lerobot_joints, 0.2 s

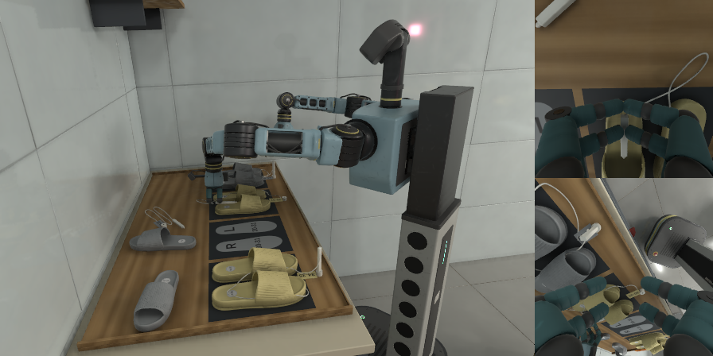R joints 87 24 -80 76 -82 91 32, 527 -55 145, -9 24 -97, -94 -34 0, 37, tips 19 -27 111, 19 26 111, -19 26 111, -19 -26 111. L joints 100 47 -117 80 -83 71 -11, 551 308 40, 4 4 -100, 75 -66 0, 0, tips 19 6 109, 19 -7 109, -19 -8 110, -19 9 110. Torso joints 637. Base. Camera -381 1054 599, 62 -69 -37, -75 -66 -3
{"right_j1.pos": 87.3, "right_j2.pos": 24.4, "right_j3.pos": -79.5, "right_j4.pos": 75.7, "right_j5.pos": -82.1, "right_j6.pos": 90.7, "right_j7.pos": 31.9, "right_grip.pos": 33, "right_thumb_x.pos": 18.7, "right_thumb_y.pos": -26.5, "right_thumb_z.pos": 110.9, "right_index_x.pos": 18.6, "right_index_y.pos": 26.2, "right_index_z.pos": 110.8, "right_middle_x.pos": -18.6, "right_middle_y.pos": 26.4, "right_middle_z.pos": 110.7, "right_ring_x.pos": -18.6, "right_ring_y.pos": -26.4, "right_ring_z.pos": 110.8, "left_j1.pos": 100.4, "left_j2.pos": 47.2, "left_j3.pos": -117.1, "left_j4.pos": 80.5, "left_j5.pos": -82.6, "left_j6.pos": 71.5, "left_j7.pos": -10.6, "left_grip.pos": 0, "left_thumb_x.pos": 18.6, "left_thumb_y.pos": 5.8, "left_thumb_z.pos": 108.9, "left_index_x.pos": 18.6, "left_index_y.pos": -7.3, "left_index_z.pos": 108.8, "left_middle_x.pos": -18.6, "left_middle_y.pos": -7.5, "left_middle_z.pos": 109.7, "left_ring_x.pos": -18.6, "left_ring_y.pos": 8.9, "left_ring_z.pos": 109.7, "t1.pos": 636.8, "forward.pos": 0.0, "left.pos": 0.0, "turn_left.pos": 0.0}

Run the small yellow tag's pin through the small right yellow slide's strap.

{"right_j1.pos": 87.3, "right_j2.pos": 24.4, "right_j3.pos": -79.5, "right_j4.pos": 75.7, "right_j5.pos": -82.1, "right_j6.pos": 90.6, "right_j7.pos": 31.9, "right_grip.pos": 66, "right_thumb_x.pos": 18.7, "right_thumb_y.pos": -51.5, "right_thumb_z.pos": 128.9, "right_index_x.pos": 18.6, "right_index_y.pos": 51.2, "right_index_z.pos": 129.8, "right_middle_x.pos": -18.6, "right_middle_y.pos": 51.4, "right_middle_z.pos": 129.7, "right_ring_x.pos": -18.6, "right_ring_y.pos": -51.4, "right_ring_z.pos": 129.8, "left_j1.pos": 100.4, "left_j2.pos": 47.2, "left_j3.pos": -117.1, "left_j4.pos": 80.4, "left_j5.pos": -82.6, "left_j6.pos": 71.5, "left_j7.pos": -10.7, "left_grip.pos": 0, "left_thumb_x.pos": 18.6, "left_thumb_y.pos": 4.5, "left_thumb_z.pos": 107.4, "left_index_x.pos": 18.6, "left_index_y.pos": -6.0, "left_index_z.pos": 107.9, "left_middle_x.pos": -18.6, "left_middle_y.pos": -4.5, "left_middle_z.pos": 107.2, "left_ring_x.pos": -18.6, "left_ring_y.pos": 5.5, "left_ring_z.pos": 107.1, "t1.pos": 636.8, "forward.pos": 0.0, "left.pos": 0.0, "turn_left.pos": 0.0}
